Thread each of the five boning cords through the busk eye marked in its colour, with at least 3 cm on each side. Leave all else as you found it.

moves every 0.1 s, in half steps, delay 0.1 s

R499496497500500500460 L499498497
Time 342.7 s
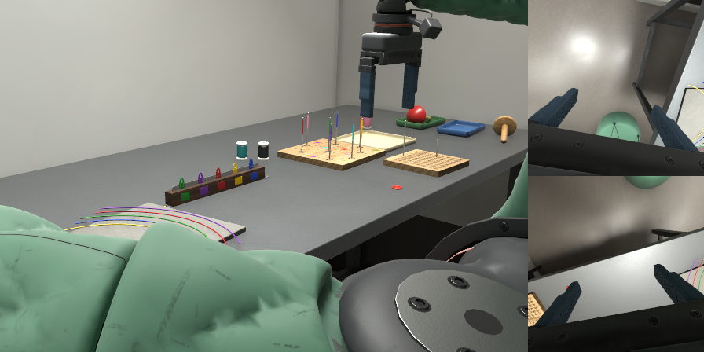C516 R551547510500600500428500431110e676512502 L380559453500600500572500570110e388520328

R488496497500508500460
R467498496500518500460
R437500496500536500460
R406500496502552501460e408426523
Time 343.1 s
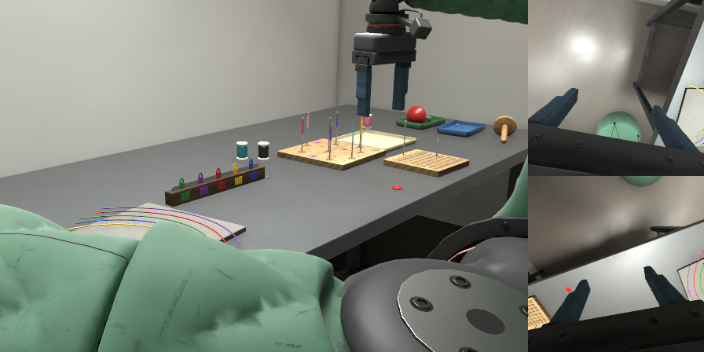C516 R545547510500600500420500440066e670507504 L380559453500600500572500570110e388521328

R387504496502562501460e387424526
R386506495500564500468e381448532 L500498496
R387512496500566500500
R386514498502566501500
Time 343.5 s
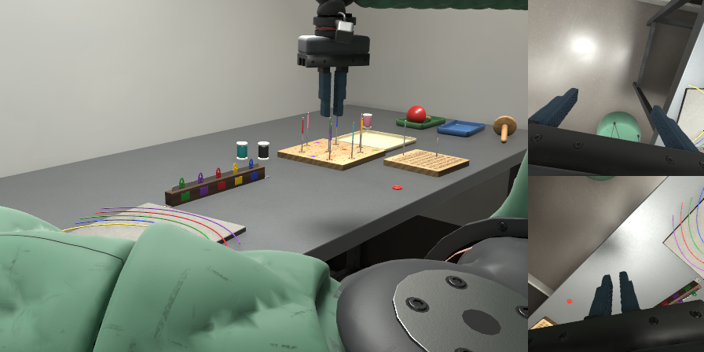C516 R521549510501600500402501482012e648494509 L380559453500600500572500569110e388520328

R387518496502566501500
R386520495501564503500e372458510
R386524495501564503500e369462503 L501496498
R384528497501566503500e363466500
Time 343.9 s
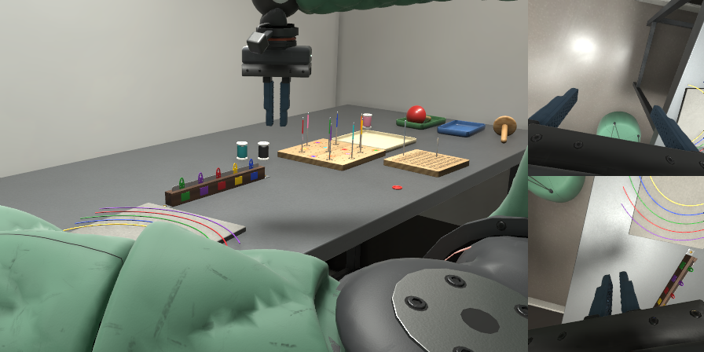C516 R498554509501600500404501528012e624485510 L380559453500600500572500570110e388520328

R384532497502568501500
R386534498502566501500
R386538498501564503500e362494492 L502498497
R386542498501566503500e365518498
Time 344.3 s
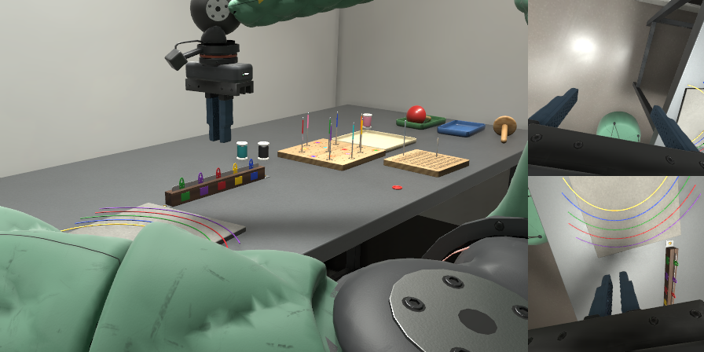C516 R474562509501600500427501568012e598480508 L380559453500600500572500570110e388520328

R386544498501566503500e369538503
R388548499502566501500e366540497
R385552499502566501500e360532483
R386556498502566501500e359534476
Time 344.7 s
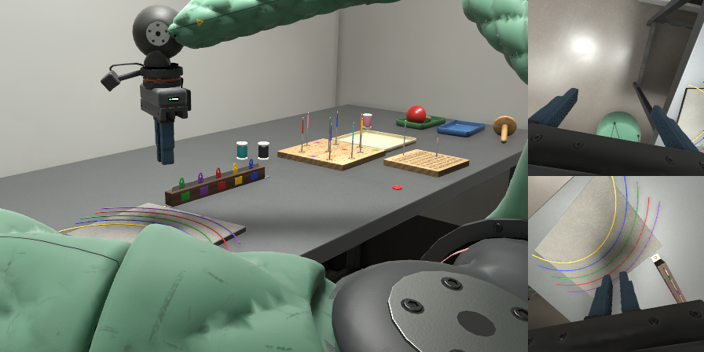C516 R450572509501600500466500594012e574484507 L380559453500600500572500570110e388520327

R401550497501558503500e377534475
R426538499501544503500
R460520501501526503500
R487508502 L504494500
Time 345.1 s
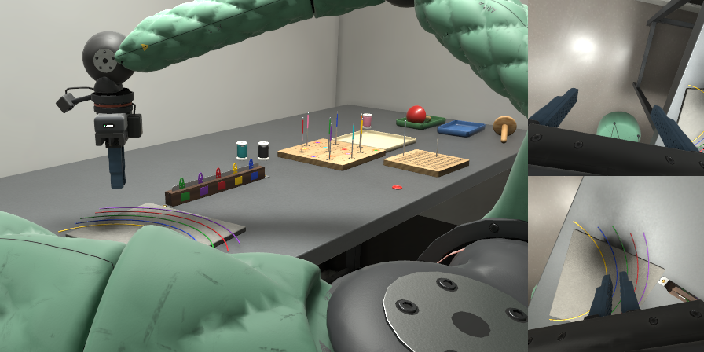C516 R434581508501600500498500600012e556488502 L380559453500600500572500569110e388520327

hold
hold
hold
hold
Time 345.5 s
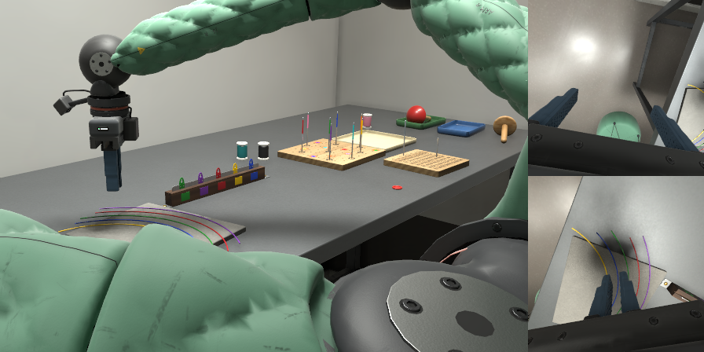C516 R434581508500600500498500600012e556488502 L380559453500600500572500570110e388520327

R503496499
R506494501
L504496500
hold
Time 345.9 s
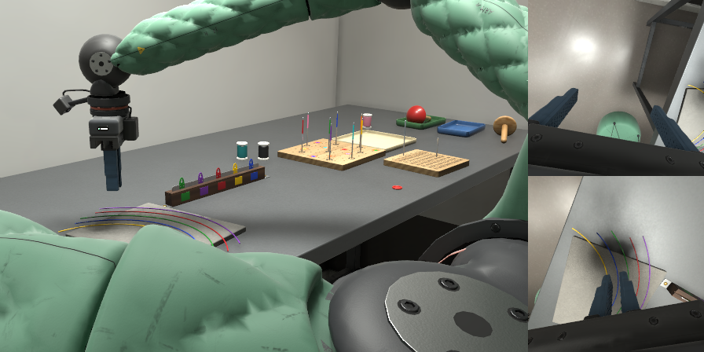C516 R434581509500600500498500600012e556488502 L380559453500600500572500569110e388520327

hold
R503500499
R506518499500502500500
R511540497e487548518
R510552499500502500500e489564526
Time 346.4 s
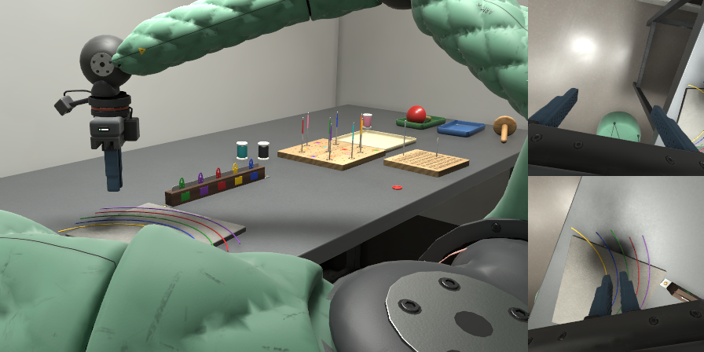C516 R434584508500600500499500600012e556490503 L380559453500600500572500570110e388520327

R507550500e486560522
R503528499e482538510
R504508498
hold
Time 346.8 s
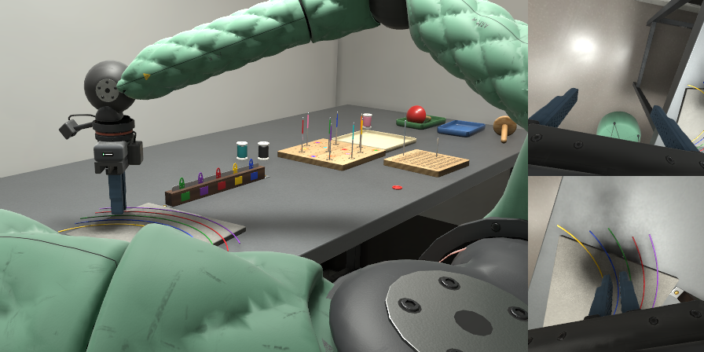C516 R435592509500600500499500600012e556496506 L380559453500600500572500569110e388520327

hold
hold
R503502502
R504506500500502500500
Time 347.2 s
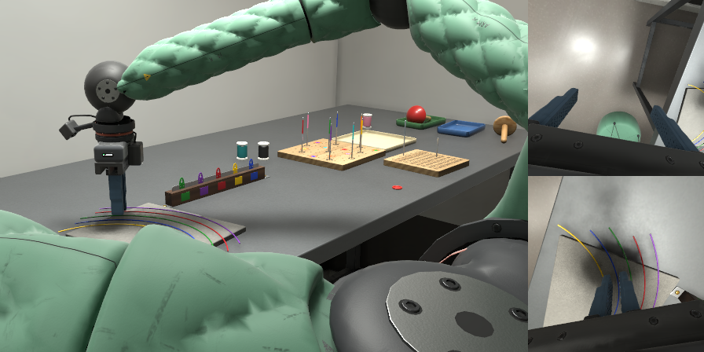C516 R435592508500600500499500600012e557496506 L380559453500600500572500570110e388520327

R506508499
R504506498
R503506499
R503508499
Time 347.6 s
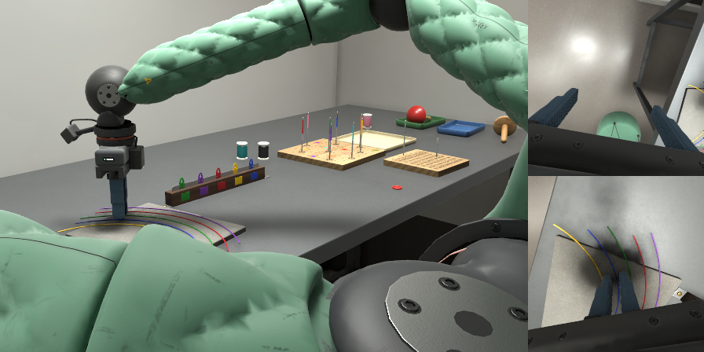C516 R435594508500600500500500600012e556497507 L380559453500600500572500570110e388520327

R503508499
R503508499
R503506499
R503496499
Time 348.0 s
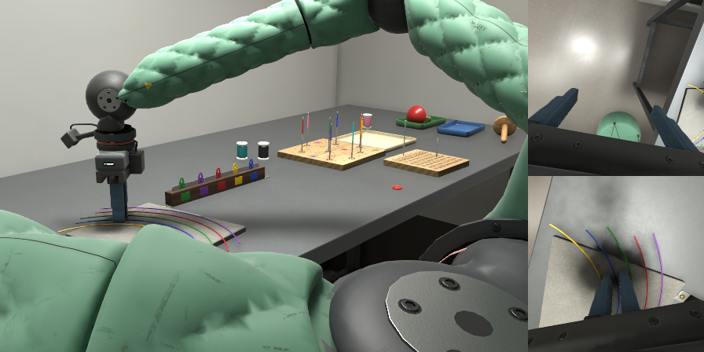C516 R436596508500600500500500600012e556498507 L380559453500600500572500570110e388520327

hold
hold
hold
hold
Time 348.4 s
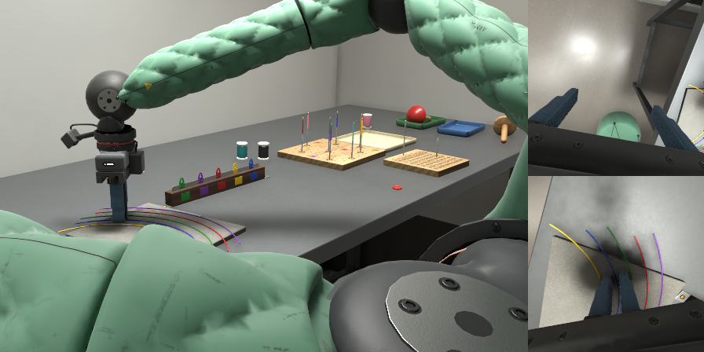C516 R436596508500600500500500600012e556498507 L380559453500600500572500570110e388520327

hold
R502498501
R502500501500502500488
hold
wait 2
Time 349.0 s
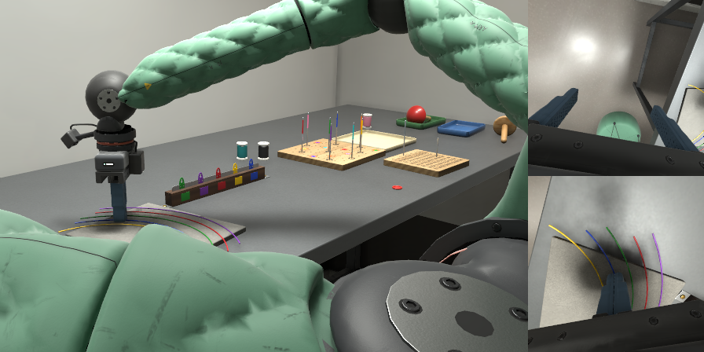C516 R435596508500600500501500600000e556498507 L380559453500600500572500570110e388520327

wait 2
R507476497
R508448495
R510414492
R511396490e507468488
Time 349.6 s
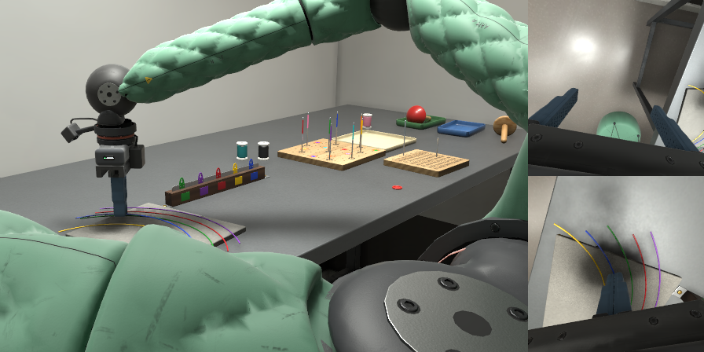C516 R436590508500600500501500600000e559494506 L380559453500600500572500569110e388520327

R511382490e509462485
R512384491e508464484
R519386495500504500500e513466487
R530394505500510500500e521468489
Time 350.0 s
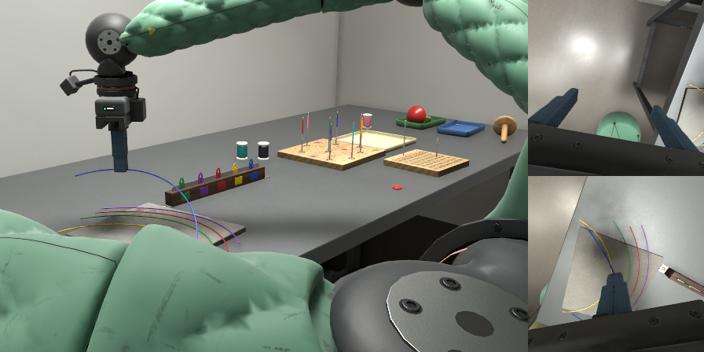C516 R438567506500600500501500600000e564483503 L380559453500600500572500570110e388520327

R554424527500514500500e539480501
R577454550500516500500e559494515
R592484564498518499500e568508523
R596496569498518499500e570512524
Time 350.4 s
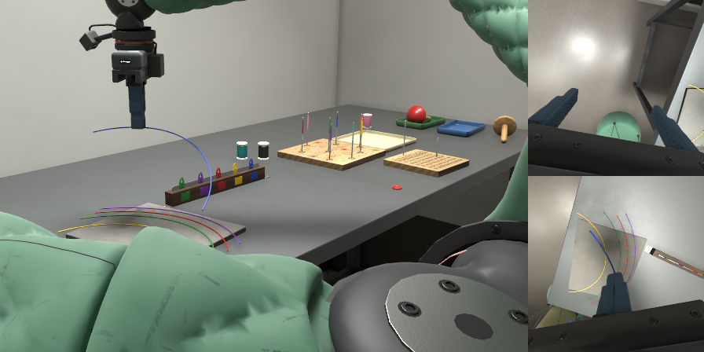C516 R450553513500600500511500599000e579479505 L380559453500600500572500570110e388520327

R593504567500518500500e566518522
R593502567500518500500e568522523
R594502565500518500500e570548534
R590502563500516500500e566550534
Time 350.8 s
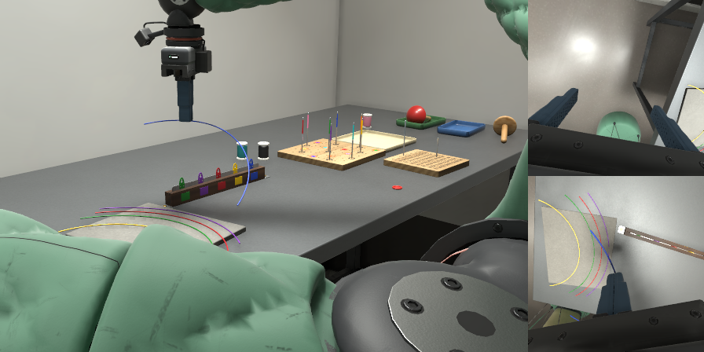C516 R471554528499600500525500597000e597482509 L380559453500600500572500570110e388520327

R575504554500514500500
R552500537500510500500
R527498517
hold
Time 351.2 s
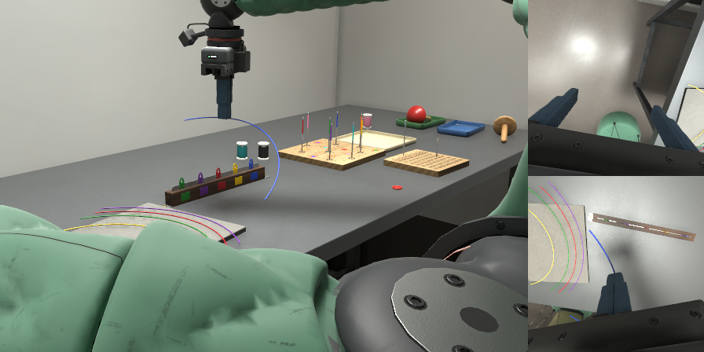C516 R482555537499600500533501595000e608487512 L380559453500600500572500570110e388520327

R499498497501500498500
hold
hold
hold
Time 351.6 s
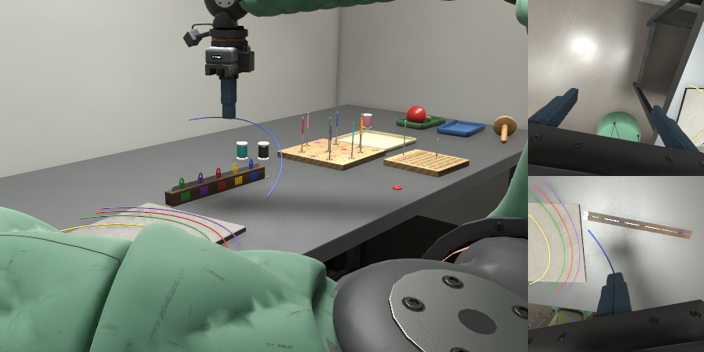C516 R482555537500600500533500595000e607487512 L380559453500600500572500569110e388520328

R500496496
hold
hold
R499496497
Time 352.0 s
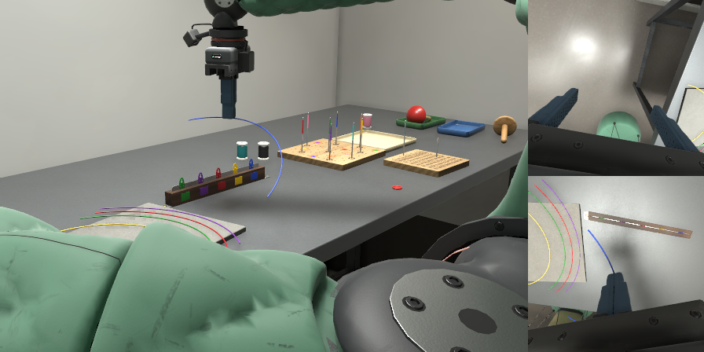C516 R482555537500600500533500595000e607487512 L380559453500600500572500570110e388520327

hold
hold
hold
R516496508
R531496519
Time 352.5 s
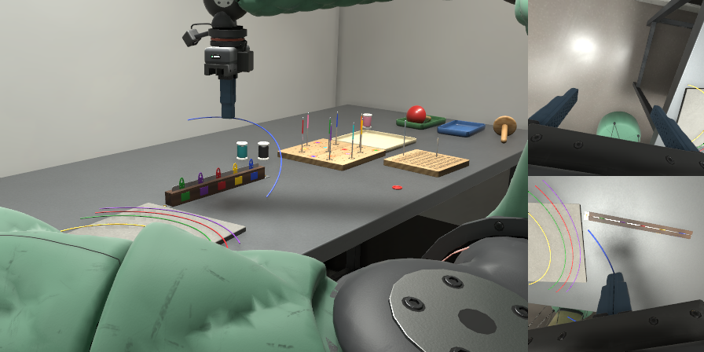C516 R483555537500600500533500595000e608487512 L380559453500600500572500569110e388520327

R550496533500506500500
R564498545500512500500e538544519
R577500555500516500500
R584508562500520500500
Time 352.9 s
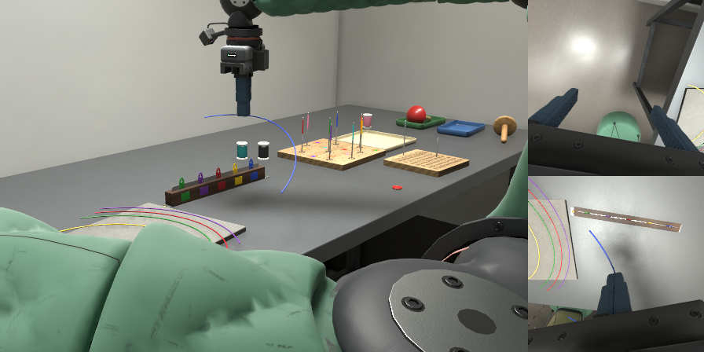C516 R493555545500600500538500593000e619493515 L380559453500600500572500570110e388520327

R580518561500522500500
R573534557500522500500
R561554550500520500500e527558517
R550572545501522498500e516562519
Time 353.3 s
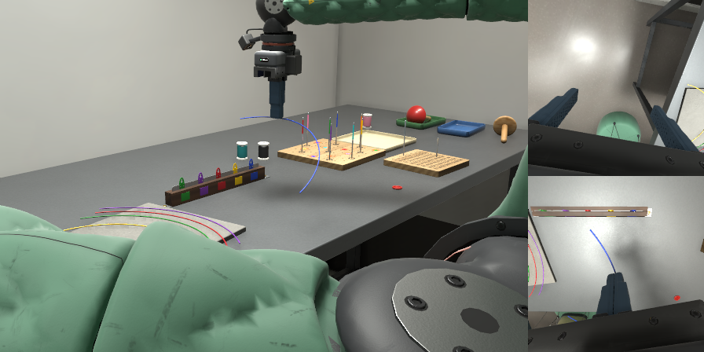C516 R509561557499600500551501586000e631501516 L380559453500600500572500570110e388520327

R537588539501522498500 L499498497
R522588533500520500500
R506580528500514500500
R493568526
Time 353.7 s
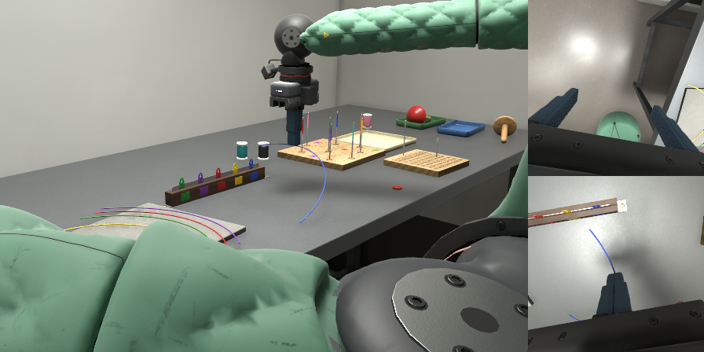C516 R515579566500600499563501577000e633510519 L380559453500600500572500569110e388520327

R481542519502502501500
R478518510e454504509
R485502502
hold
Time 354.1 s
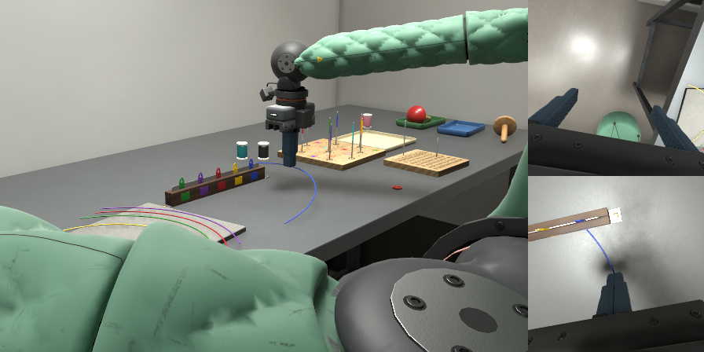C516 R512587570500600500565501576000e628512520 L380559453500600500572500569110e388521327

hold
L501498498
L501498498
hold
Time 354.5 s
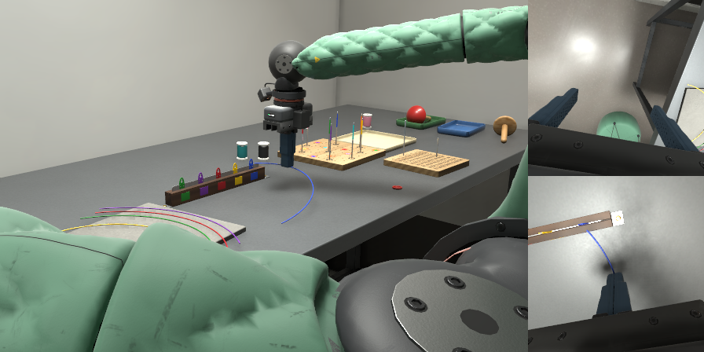C516 R512587570499600500565501576000e628512520 L380559453500600500572500570110e388521327

R499496497
hold
R499496497
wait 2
R498494499
R496494500
R494494501
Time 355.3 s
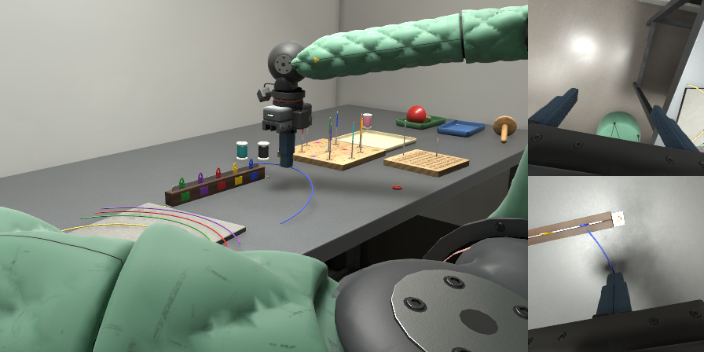C516 R511587570499600500565501576000e627512520 L380559453500600500572500570110e388521327

R493496500
R494496499
R494496499
R493498500503498502500
